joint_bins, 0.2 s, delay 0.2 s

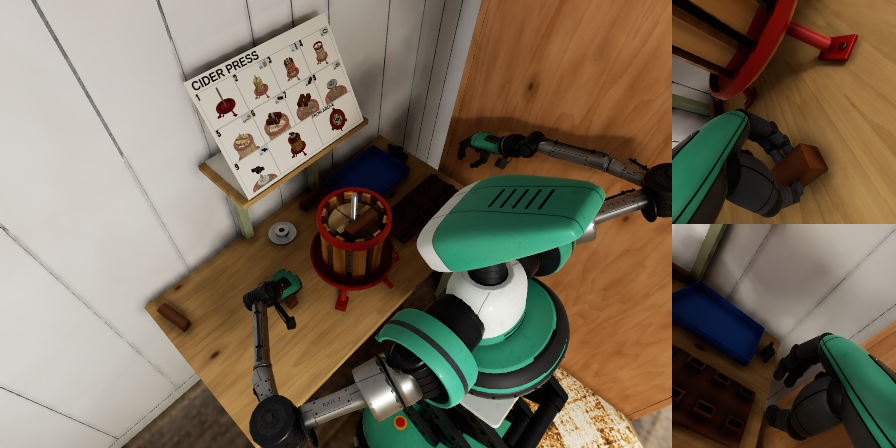R joints 76 138 -73 135 101 -20 1, 383 -465 217, 28 -2 -96, 96 -2 28, 28, tips 15 25 124, 24 68 125, 6 68 125, -10 40 66, -22 39 59. L joints 72 66 -73 102 103 -48 -72, 527 210 33, 28 0 -96, -2 100 0, 27, tips 15 -25 124, 24 -67 125, 6 -67 125, -10 -40 61, -21 -40 55. Torso joints 152. Base. Camera 2 517 1168, 43 -42 -80, -72 -70 -1

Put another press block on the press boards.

129 129 128 128 130 127 127 74 128 128 128 128 128 128 128 128 128 128 128 128 128 128 128 143 132 119 134 132 126 133 32 128 128 128 128 128 128 128 128 128 128 128 126 128 128 127 127 128 128 128
